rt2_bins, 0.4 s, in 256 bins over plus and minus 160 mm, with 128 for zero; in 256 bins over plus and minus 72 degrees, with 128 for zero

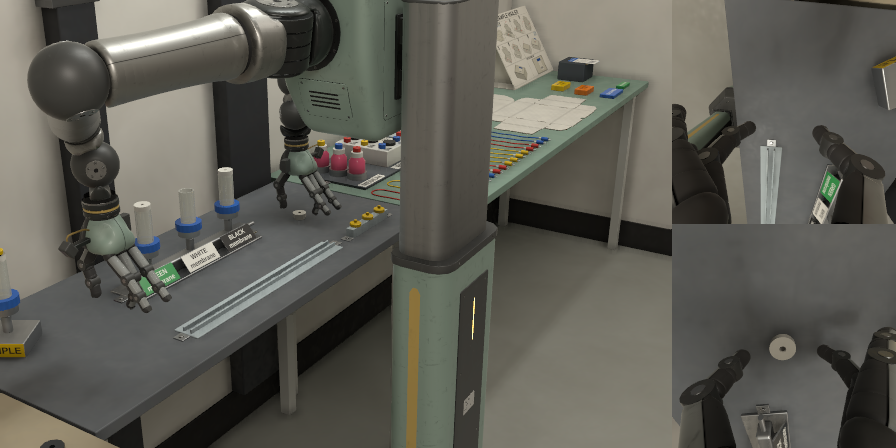R 450 -339 36, -3 1 -100, -100 0 3, 78, tips 0 -49 145, 23 99 132, 0 47 147, -23 99 132. L 317 397 138, -2 0 -100, 100 0 -2, 66, tips 0 43 145, 23 -102 129, 0 -41 146, -23 -103 129. Base. Camera -738 1305 806, 51 -77 -38, -84 -55 -1

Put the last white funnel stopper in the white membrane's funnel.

0 129 128 118 128 128 128 151 128 132 128 128 128 128 128 117 128 128 128 128 128 128 128 128 128 128 121 128 128 128 128 128 128 128 128 128 128 128 128 128 128 128
